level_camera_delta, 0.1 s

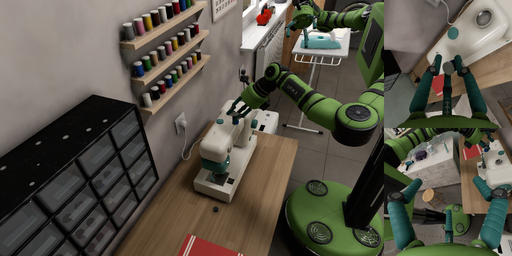R 416 385 1005, -23 41 -88, -97 -10 21, 102. L 101 569 761, -60 79 16, 60 31 74, 31. Camera 913, -7 63 78, 99 11 0

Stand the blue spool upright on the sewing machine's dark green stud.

R500500500 L482497540500502500495
